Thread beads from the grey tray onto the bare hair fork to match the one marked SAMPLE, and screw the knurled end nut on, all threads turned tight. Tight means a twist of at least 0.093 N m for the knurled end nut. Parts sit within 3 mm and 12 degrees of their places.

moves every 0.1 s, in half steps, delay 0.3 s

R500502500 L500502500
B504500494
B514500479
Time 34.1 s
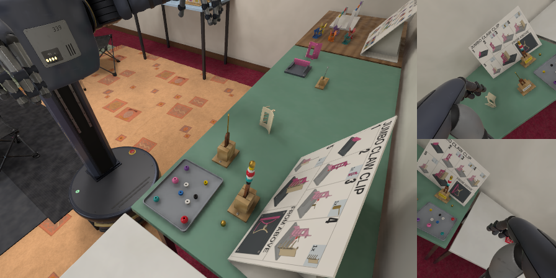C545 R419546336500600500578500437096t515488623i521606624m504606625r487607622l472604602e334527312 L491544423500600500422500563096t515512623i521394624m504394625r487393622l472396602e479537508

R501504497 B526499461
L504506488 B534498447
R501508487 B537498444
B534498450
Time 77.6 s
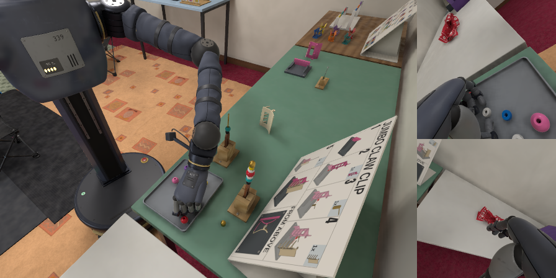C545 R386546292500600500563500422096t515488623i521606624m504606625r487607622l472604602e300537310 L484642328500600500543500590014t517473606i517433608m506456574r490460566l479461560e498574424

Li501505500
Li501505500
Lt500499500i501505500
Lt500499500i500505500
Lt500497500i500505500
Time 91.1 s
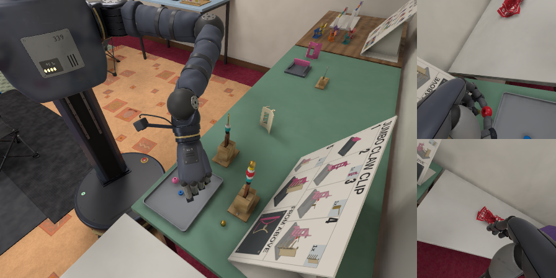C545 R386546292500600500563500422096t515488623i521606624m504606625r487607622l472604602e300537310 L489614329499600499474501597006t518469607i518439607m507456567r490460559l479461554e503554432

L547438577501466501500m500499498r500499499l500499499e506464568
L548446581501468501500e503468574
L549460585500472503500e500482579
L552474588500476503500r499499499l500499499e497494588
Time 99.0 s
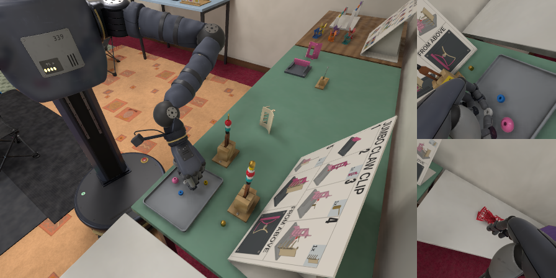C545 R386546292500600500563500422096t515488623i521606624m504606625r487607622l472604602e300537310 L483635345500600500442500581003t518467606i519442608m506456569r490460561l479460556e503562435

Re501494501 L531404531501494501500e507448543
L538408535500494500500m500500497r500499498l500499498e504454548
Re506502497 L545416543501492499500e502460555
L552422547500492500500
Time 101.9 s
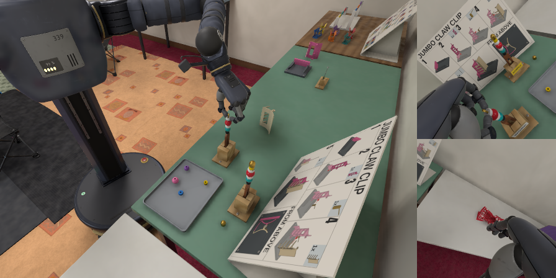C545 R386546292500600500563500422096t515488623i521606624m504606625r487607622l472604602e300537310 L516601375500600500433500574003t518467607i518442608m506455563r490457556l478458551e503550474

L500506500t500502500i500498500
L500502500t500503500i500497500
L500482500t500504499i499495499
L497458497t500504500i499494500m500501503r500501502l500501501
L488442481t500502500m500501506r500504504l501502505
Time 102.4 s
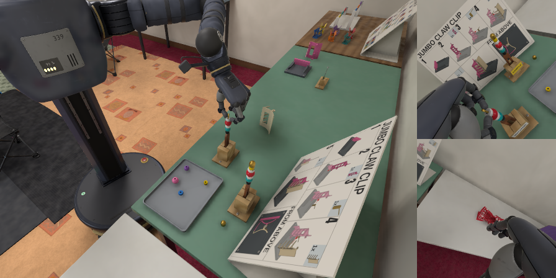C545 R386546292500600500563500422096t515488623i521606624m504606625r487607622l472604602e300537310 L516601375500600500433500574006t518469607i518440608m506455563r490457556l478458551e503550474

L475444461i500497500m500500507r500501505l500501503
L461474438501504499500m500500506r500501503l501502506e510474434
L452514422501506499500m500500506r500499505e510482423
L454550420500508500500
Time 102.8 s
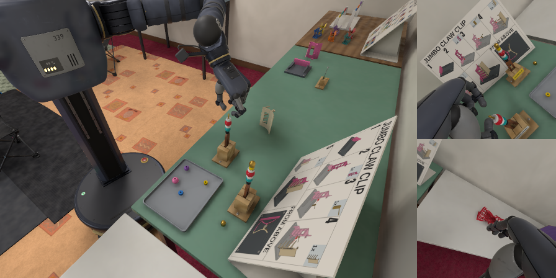C545 R386546293500600500563500422096t515488623i521606624m504606625r487607622l472604602e300537310 L513590371500600500433500574012t518472607i517435608m506456568r490459559l478460554e504547470

L457572430500508500500l500500502
L467588446500510500500m500500501r500500502
L475596458499510501500l500500501
L481602468497508500500e499536463
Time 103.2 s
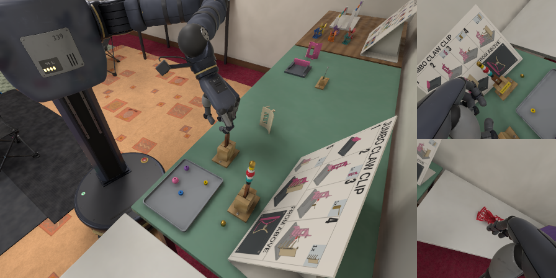C545 R386546292500600500563500422096t515488623i521606624m504606625r487607622l472604602e300537310 L504598354500600501437500577012t518472607i518434608m506456574r490459564l479461558e505547453

L484604477499508499500r500501501e497534470
L489600483499506499500e495538472
L492592488
L496572496499502501500
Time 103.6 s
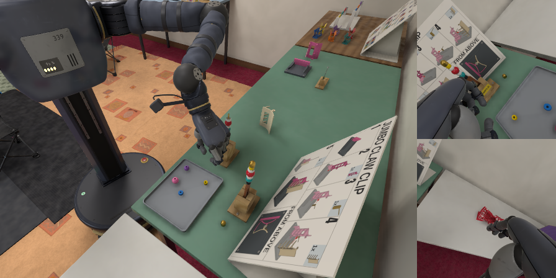C545 R386546292500600500563500422096t515488623i521606624m504606625r487607622l472604602e300537310 L499619347500600501442500581012t518472607i518434608m506457574r490459565l478461559e505555444

L500548500
L500524500
hold
hold
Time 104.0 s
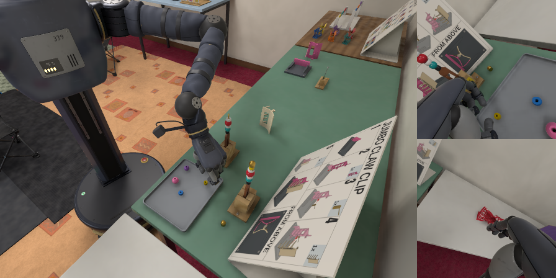C545 R387546292500600500563500422096t515488623i521606624m504606625r487607622l472604602e300537310 L498634345500600500443500582012t518472607i518434608m506457574r490460566l478461559e504563441

hold
L500514500
L499528499
L499532499
L500526500
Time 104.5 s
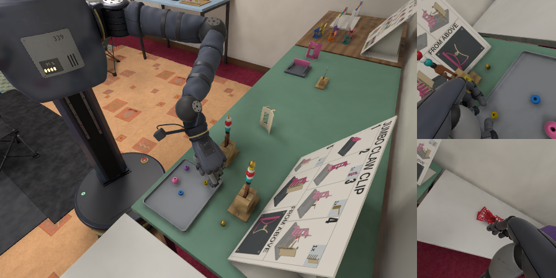C545 R386546292500600500563500422096t515488623i521606624m504606625r487607622l472604602e300537310 L498635345500600500443500582012t518472607i518434608m506457574r490460566l478461559e504564440

L500516500
hold
hold
hold
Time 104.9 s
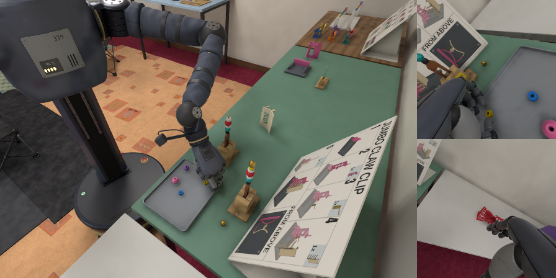C545 R386546292500600500563500422096t515488623i521606624m504606625r487607622l472604602e300537310 L498641345500600500443500582012t518472607i518434608m506457574r490460566l478461559e503566439

Lt500495500i500505500
hold
Li500505500
Li501505500
Li501505500
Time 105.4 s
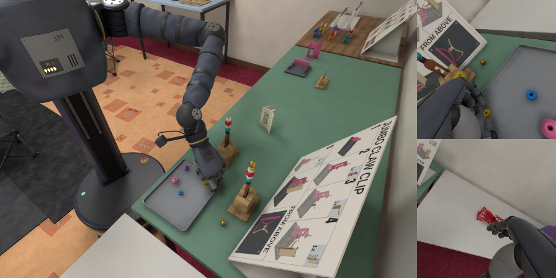C545 R386546292500600500563500422096t515488623i521606624m504606625r487607622l472604602e300537310 L498641345500600500443500582007t518469607i518437608m506457574r490460566l478461559e503566439

Lt500498500i501505500
Lt500497500i501506500
Lt500500499i500501499
Lt500498497i500503497m500500498r500500498l501500499
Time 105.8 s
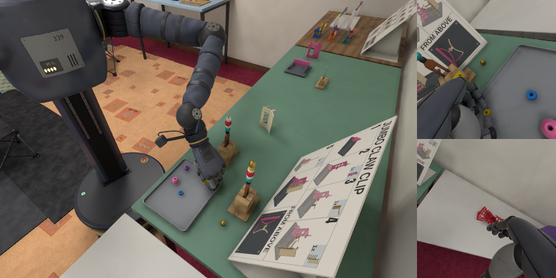C545 R386546292500600500563500422096t515488623i521606624m504606625r487607622l472604602e300537310 L498641345500600500443500582002t518467607i519442608m506457574r490460566l478461559e503566439

Lt501496497i501504497m500500497r500500497l501500497
L500490500t501496498i501503498m500500497
L501466501t501496498i501505498m500500497r500500497e504474504
L503434503500498500500t500496498m500500497r500500497l501499497e507458510
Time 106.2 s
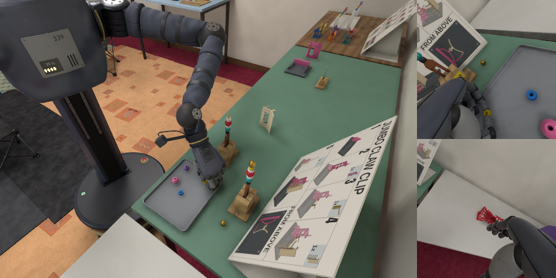C545 R386546292500600500563500422096t515488623i521606624m504606625r487607622l472604602e300537310 L498641345500600500443500582001t517466606i519443608m506456572r490460564l479461558e503566439

L505408509500496500500m500500497e508450520
L506394516500494500500t500498499i500503499m500500497r500500497e507444526
L512392522501492499500t500497499m500500497r500499498l500499499
L516396529501490499500i500504498m500499498
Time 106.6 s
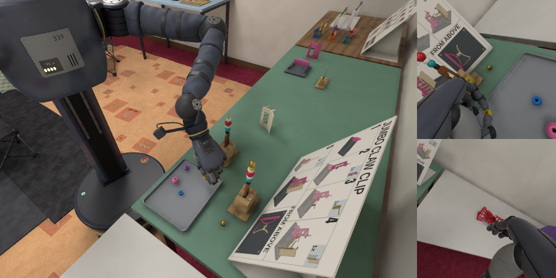C545 R386546292500600500563500422096t515488623i521606624m504606625r487607622l472604602e300537310 L498628346500600500442500582001t518466606i519443608m506456569r490460561l479460555e505560442

L521398535500490500500t501496498m500499498l500499499
L527406546501492501500i501505497r499499498l500499499
L537418561501492501500m500500498l500499498e497464565
L544440571500492500500m500500498e494474573
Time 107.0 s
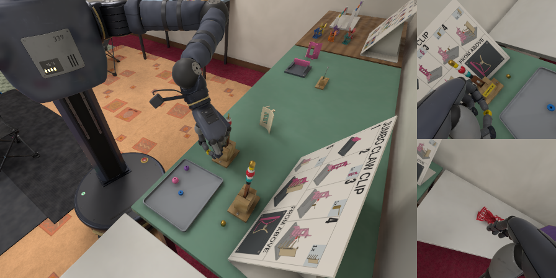C545 R386546292500600500563500422096t515488623i521606624m504606625r487607622l472604602e300537310 L502605352501600500437501577002t517466607i518443608m506456566r490459559l479459553e506550450

L548468578500494500500r500499498
L542488572
L533500554t500497498i501504498r500499499
L519504529t500498499i501503499m500500502r500500501l500501501
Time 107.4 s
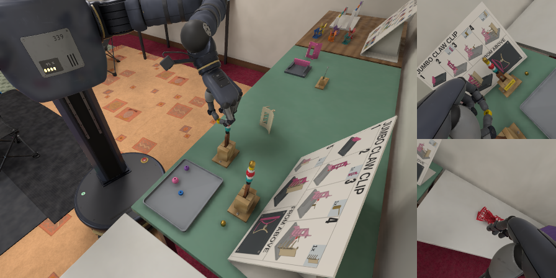C545 R386546292500600500563500422096t515488623i521606624m504606625r487607622l472604602e300537310 L510591366501600500433501574002t518466606i518444608m506455563r490458557l478458552e504546465

L507504510m500500503r500501503l500501502
Lm500501504
Ll501501502
hold
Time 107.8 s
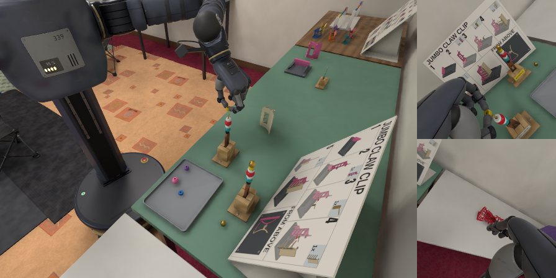C545 R386546293500600500563500422096t515488623i521606624m504606625r487607622l472604602e300537310 L515591374500600500433501574002t518466606i519444608m506455565r490458557l478459552e503547473

L501508501
L503520500
L503526500
L501522501
